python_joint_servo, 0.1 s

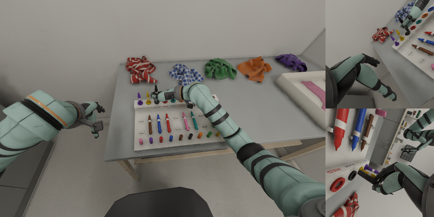R joints 38 26 -21 98 87 -60 -86, 574 -44 115, 81 35 -47, -38 93 5, 8, tips 13 29 105, 20 51 106, 6 50 106. L joints 48 49 -27 144 108 -153 133, 400 170 177, 0 0 -100, -100 0 0, 81, tips 13 10 103, 18 -89 104, 3 -90 105. Torso joints 223. Base. Camera 152 -11 540, 61 -9 -79, -13 -99 2
right.servo_j([0.670, 0.461, -0.363, 1.718, 1.516, -1.044, -1.507])
right.gripper.move(0.008)
right.move_thumb(0.013, 0.029, 0.105)
right.move_index(0.020, 0.051, 0.106)
right.move_middle(0.006, 0.050, 0.106)
left.servo_j([0.845, 0.852, -0.469, 2.512, 1.883, -2.668, 2.317])
left.gripper.move(0.081)
left.move_thumb(0.013, 0.010, 0.103)
left.move_index(0.018, -0.089, 0.104)
left.move_middle(0.003, -0.090, 0.105)
torso.move(0.223)
base.move(0.000, 0.000, 0.000)

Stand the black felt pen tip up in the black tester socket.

right.servo_j([0.623, 0.424, -0.326, 1.681, 1.584, -0.960, -1.814])
right.gripper.move(0.000)
right.move_thumb(0.014, 0.041, 0.100)
right.move_index(0.019, 0.045, 0.104)
right.move_middle(0.005, 0.043, 0.103)
